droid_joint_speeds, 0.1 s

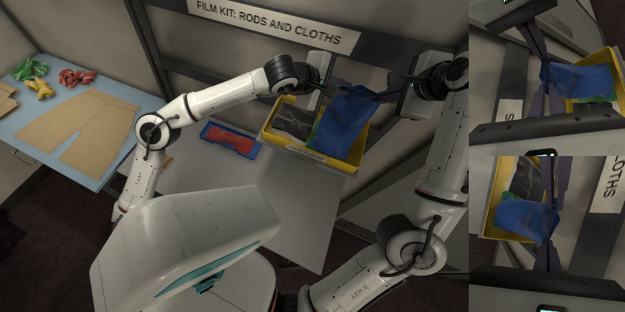R joints 134 22 -94 34 104 -94 -85, 635 -253 545, 57 16 -80, 79 13 59, 3. L joints 135 -1 -103 52 -63 48 -42, 618 -152 551, 67 -57 -48, -63 -11 -77, 11. Torso joints 327. Base. Camera 79 -79 973, 44 22 -87, 44 -90 -1

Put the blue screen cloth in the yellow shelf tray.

[-0.10, 0.04, -0.01, 0.14, -0.07, 0.16, 0.14, 1.00, -0.19, -0.01, 0.05, -0.14, 0.02, -0.05, -0.24, 0.96, 0.000, 0.000, 0.000, 0.00]
